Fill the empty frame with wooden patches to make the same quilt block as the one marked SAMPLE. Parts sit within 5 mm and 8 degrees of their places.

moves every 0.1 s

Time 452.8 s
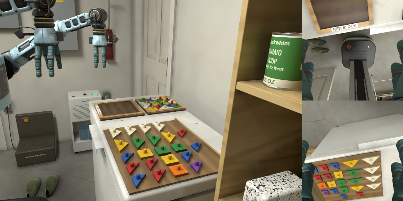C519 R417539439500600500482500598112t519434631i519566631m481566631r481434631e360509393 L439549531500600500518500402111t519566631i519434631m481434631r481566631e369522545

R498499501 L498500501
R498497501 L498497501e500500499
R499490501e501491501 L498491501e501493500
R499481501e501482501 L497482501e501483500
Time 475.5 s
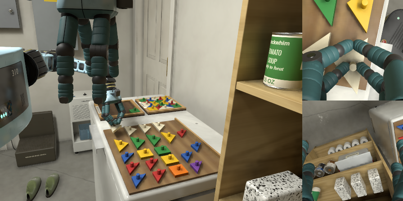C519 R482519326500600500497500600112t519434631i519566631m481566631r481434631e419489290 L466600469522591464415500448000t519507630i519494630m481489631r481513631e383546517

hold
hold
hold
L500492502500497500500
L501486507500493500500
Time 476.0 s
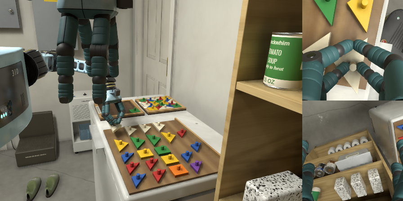C519 R482519326500600500497500600112t519434631i519566631m481566631r481434631e419489290 L466600469522591464415500447000t519507630i519494630m481489631r481513632e383546517

L503483516500484500500
L505485526500473500500
L508489538500461500500e480508495
L510492547500452500500e482509494
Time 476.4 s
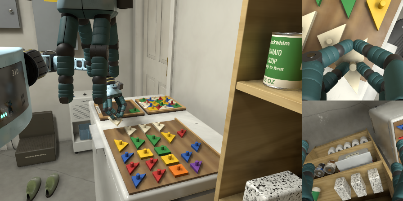C519 R482519326500600500497500600112t519434631i519566631m481566631r481434631e419489290 L468595476530591470431500428000t519507630i519494630m481489631r481513632e378548516

L511495554501446500500e484508495
L511497557501443500500e489503497
L511499558501442500500e496501499
L510499558501442500500e503500501
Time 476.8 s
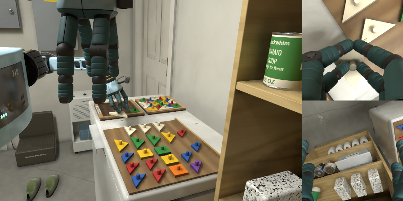C519 R482519327500600500497500600112t519434631i519566631m481566631r481434631e419489290 L471594492541591490477499403000t519507630i519494630m481489631r481513632e374549514

L509499557501442500500
L508499557501441500500
L507499557501441499500
L506499557501441499500
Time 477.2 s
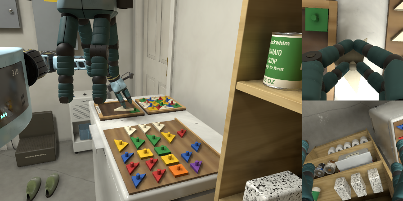C519 R482519327500600500497500600112t519434631i519566631m481566631r481434631e419489290 L473594514537591519547499412000t519507630i519494630m481489631r481513632e378548516

L506499557502442500500
L505499556502442500500
L505499555502442500500
L504500554501441500500
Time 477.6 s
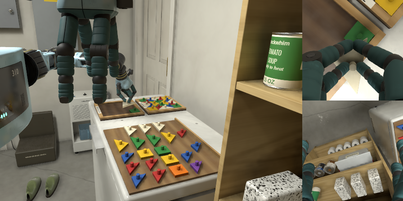C519 R482519327500600500497500600112t519434631i519566631m481566631r481434631e419489290 L474594533518591537591500458000t519507630i519494630m481489631r481513632e388543518

L504502553501442500500
L504506551501443501500
L504509546502448501500
Re502500501 L503511538502455501500e549488490
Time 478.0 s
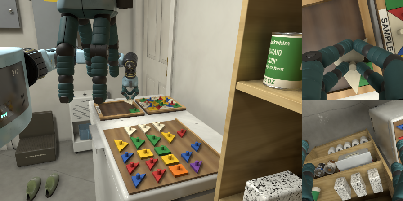C519 R482519327500600500497500600112t519434631i519566631m481566631r481434631e419489290 L474596550491591540598501520000t519507630i519494630m481489631r481513632e403538518

L502511528502467500500e539490490
L501509519502477499500e529493492
L500505511502487499500e517497495
L500502504
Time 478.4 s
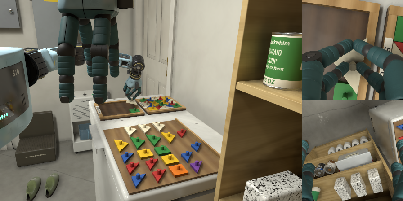C519 R482519327500600500497500600112t519434631i519566631m481566631r481434631e419489289 L475600558479591536587500549000t519507630i519494630m481489631r481513632e414536516

hold
Lt500499500i500503499
L499499499500500500500
Lt500499499
L498502500t500498499
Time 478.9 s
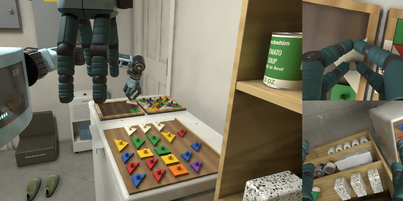C519 R482519327500600500497500600112t519434631i519566631m481566631r481434631e419489289 L475600558479591536586500551000t519508631i519494630m481489631r481513632e414536515

L498507500
L498511500
L499513500
L499512499
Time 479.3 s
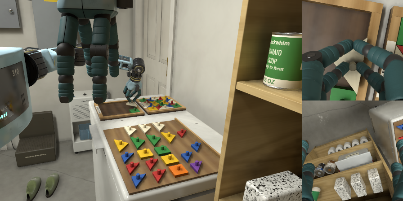C519 R482519327500600500497500600112t519434631i519566631m481566631r481434631e419489289 L475604559478591536586500551000t519507630i519494630m481489631r481513632e415537515

L499511499
L499509498
L500507498
L501505499
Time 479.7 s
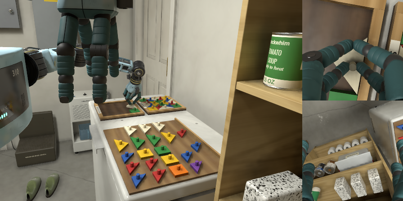C519 R482519327500600500497500600112t519434631i519566631m481566631r481434631e419489289 L475607558478591536586500551000t519507630i519494630m481489631r481513632e416537515

L501503499
hold
hold
hold
hold
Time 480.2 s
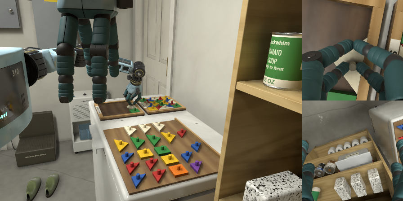C519 R482519327500600500497500600112t519434631i519566631m481566631r481434631e419489289 L475608558479591536586500551000t519507630i519494630m481489631r481512632e416538515

hold
Lt500499500i500502499m500505498r500494498
Lt500505500i500496500m500500499r500499499
Lt500510500i500489500m500494499r500505499
Lt500511501i500487501m500493500r500507500
Lm500493500r500507500
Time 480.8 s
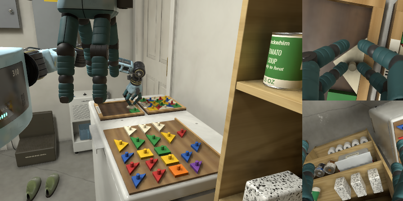C519 R482519327500600500497500600112t519434631i519566631m481566631r481434631e419489289 L475608558479591536586500551013t519516631i519486631m481484631r481516631e416538515

Lm500496500r500504500
Lt500501500
Li500499500
hold
L499498499
L499495499
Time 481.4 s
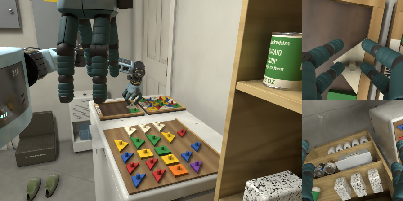C519 R482519327500600500497500600112t519434631i519566631m481566631r481434631e419489289 L475608558479591536586500551022t519519631i519481631m481480631r481520631e416538515

L499489499
L501482497500501500500
L504475493500502500500
L511472483500507500500
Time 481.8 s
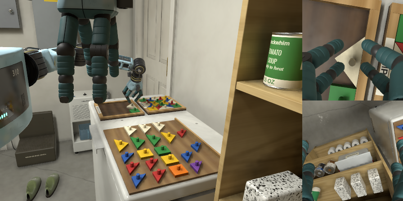C519 R482519327500600500497500600112t519434631i519566631m481566631r481434631e419489289 L476602557479591536587500549022t519519631i519481631m481480631r481520631e416537515

L520472470500513500500
L532476455500521500500
L543481441500528500500
L550487430500532500500
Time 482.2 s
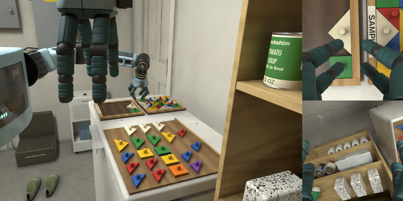C519 R482519327500600500497500600112t519434631i519566631m481566631r481434631e419489290 L488595544488591541596500528022t519519631i519481631m481480631r481520631e417535514

L554492425500534500500e531489484
L555496423500535500500
L555498422500536500500
L555499421499536500500
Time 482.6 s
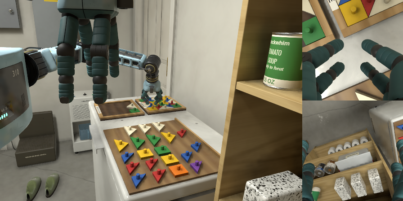C519 R482519327500600500497500600112t519434631i519566631m481566631r481434631e419489290 L505594523502590543600501494022t519519631i519481631m481480631r481520631e428532509

L555500420499536499500
L555502420499536499500
L555505420499537499500
L552509424499534499500
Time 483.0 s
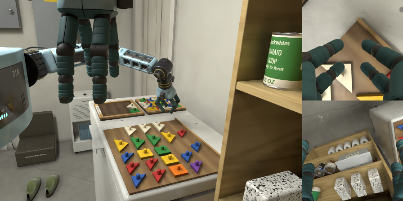C519 R482519326500600500497500600112t519434631i519566631m481566631r481434631e419489290 L526594495520591537587501451022t519519631i519481631m481480631r481520631e442531499

L546512432499531499500
L537513446499524499500
L526513461500518499500
L516510476500511499500
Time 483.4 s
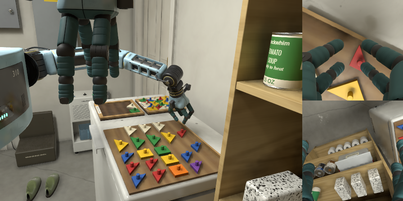C519 R482519326500600500497500600112t519434631i519566631m481566631r481434631e419489289 L539599478529591531571501430022t519519631i519481631m481480631r481520631e451534488

hold
hold
hold
L499500500
hold
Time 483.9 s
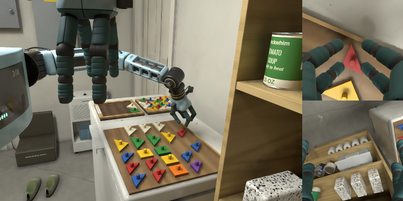C519 R482519326500600500497500600112t519434631i519566631m481566631r481434631e419489289 L541600476530591529569500428022t519519631i519481631m481480631r481520631e453535486

L499501500e501497497
L499508500
L499515500
L498521500
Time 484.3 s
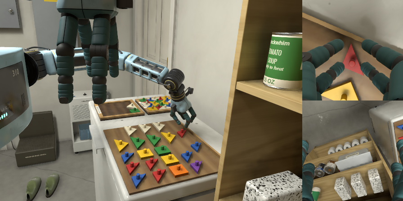C519 R482519326500600500497500600112t519434631i519566631m481566631r481434631e419489289 L541602476530591529569500428022t519519631i519481631m481480631r481520631e453535485

L498521500
L498515500
hold
hold
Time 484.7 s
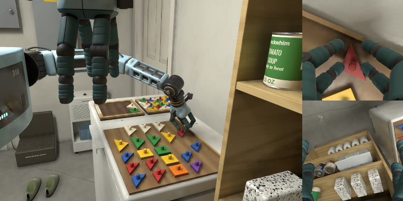C519 R482519326500600500497500600112t519434631i519566631m481566631r481434631e419489289 L541608476530591529569500428022t519519631i519481631m481480631r481520631e454537485

Lt500494500i500506500m500505500r500495500
L499500500
Lt500494500i500506500m500505500r500495500
Lt500494500i500506500m500505500r500495500
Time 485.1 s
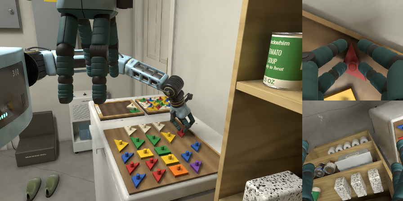C519 R482519326500600500497500600112t519434631i519566631m481566631r481434631e419489289 L541608476530591529569500428011t519514631i519486631m481485631r481515631e454537484

Lt500494500i500506500m500505500r500495500
Lt500494500i500506500m500505500r500495500
Lt500494500i500506500m500501500r500499500
Lt500499499i500502499m500502499r500497499
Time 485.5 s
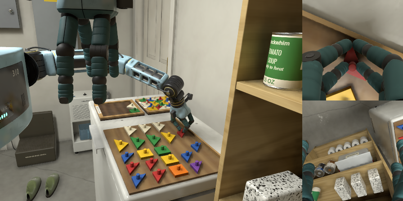C519 R482519326500600500497500600112t519434631i519566631m481566631r481434631e419489289 L541608476530591529569500428000t519507631i519492631m481487632r481513632e454537484

L499498500t500497498i500506497m500507497r500492497
L499493500t500498498i500504497m500506497r500493497
L499486500t500497498i500505497m500508497r500492497
L498479500t500498499i500503498m500506498r500494498
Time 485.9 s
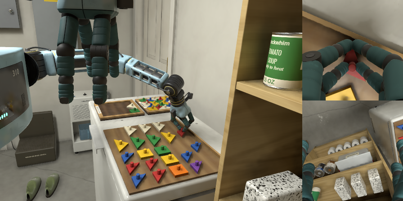C519 R482519326500600500497500600112t519434631i519566631m481566631r481434631e419489289 L541606476530591529569500428000t519506630i519493630m481488631r481512631e454536485

L498477500i500503499
L499482500
hold
L499495501
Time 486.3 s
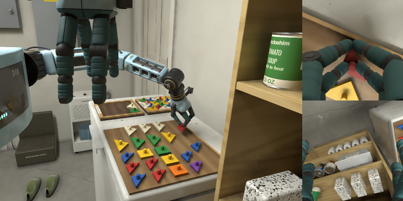C519 R482519326500600500497500600112t519434631i519566631m481566631r481434631e419489289 L541601476530591529569500428000t519506630i519493630m481488631r481512631e453534485

hold
hold
hold
hold
L496492503500499500500
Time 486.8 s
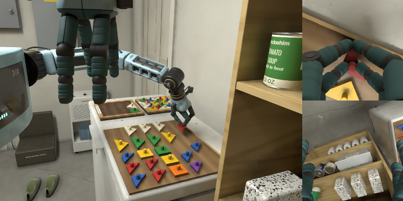C519 R482519326500600500497500600112t519434631i519566631m481566631r481434631e419489289 L541600476530591529569500428000t519506630i519493630m481488631r481512631e453534486

L492485509500495500500
L482482521499488500500
L471484534500480500500
L458488549500472500500
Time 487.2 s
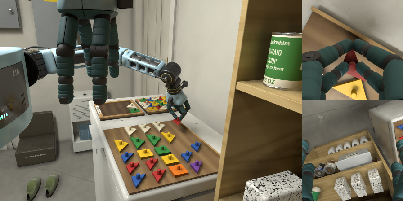C519 R482519326500600500497500600112t519434631i519566631m481566631r481434631e419489289 L534595484526591533579500438000t519506630i519493630m481488631r481512631e450531490

L449492560500465500500
L443496567500460500500
L440498570500458501500
L439500570500458501500
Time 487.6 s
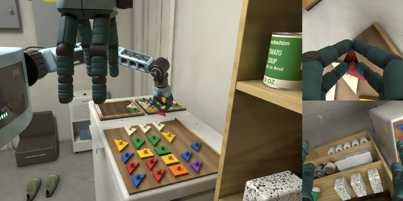C519 R482519326500600500497500600112t519434631i519566631m481566631r481434631e419489289 L516594504511591541597499476000t519506630i519493631m481488631r481512631e439530502

L439499570500458501500
L438500569500457501500
L438500569500457501500
L438503569501457501500
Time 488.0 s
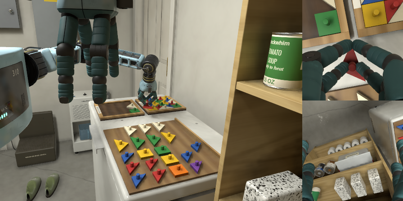C519 R482519326500600500497500600112t519434631i519566631m481566631r481434631e419489289 L495594526491591540597499523000t519506630i519493631m481488631r481512631e426532511

L440507567501458501500
L445511560501462501500
L452513551501467501500
L464513538501475501500
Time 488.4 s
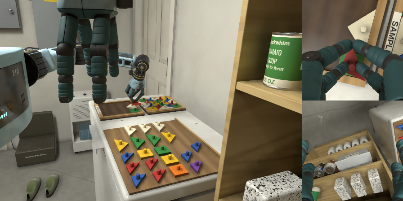C519 R482519327500600500497500600112t519434631i519566631m481566631r481434631e419489289 L478597544475591533580500560000t519506630i519493631m481488631r481512631e417535515

L475511526500483501500
L486507514500490500500
hold
hold
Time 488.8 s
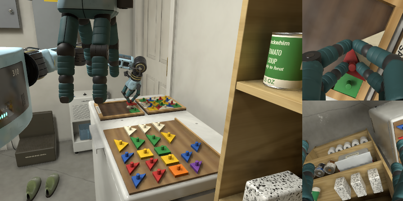C519 R482519327500600500497500600112t519434631i519566631m481566631r481434631e419489289 L473600549471591530573500568000t519506630i519493631m481488631r481512631e415537515

hold
hold
L498504499501499500500e504497498
L498508499
L498511499
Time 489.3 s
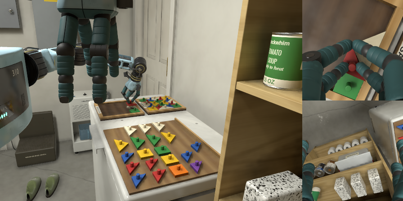C519 R482519327500600500497500600112t519434631i519566631m481566631r481434631e419489289 L473601549471591531572500569000t519506630i519493631m481488631r481512631e415536515

L499512499500499500500
L499512499
L499511499
L501508498
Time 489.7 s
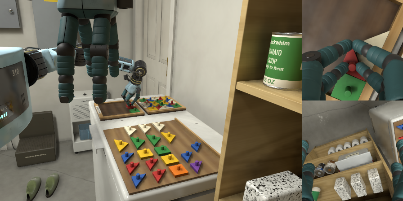C519 R482519327500600500497500600112t519434631i519566631m481566631r481434631e419489289 L473605549470591530572500570000t519506630i519493631m481488631r481512631e416537515

L502506498
L502504498
hold
hold
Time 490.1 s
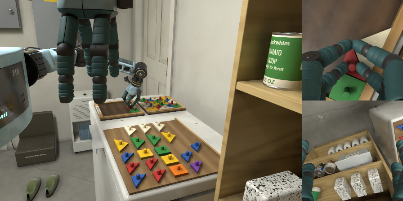C519 R482519327500600500497500600112t519434631i519566631m481566631r481434631e419489289 L473607549470591530572500570000t519506630i519493631m481488631r481512631e418537514

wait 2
Lt500499500i500502499m500505498r500496498
Lt500505500i500496500m500500499r500500499
Lt500511501i500490501m500495500r500506500
Lt500512501i500488501m500493500r500507500
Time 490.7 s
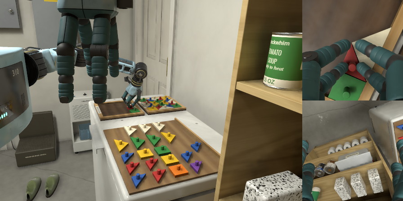C519 R482519327500600500497500600112t519434631i519566631m481566631r481434631e419489289 L474608549471591530572500570009t519513631i519488631m481485631r481515631e418537514

Lm500493500r500507500
Lt500504500i500495500m500496500r500504500
hold
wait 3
L499495499
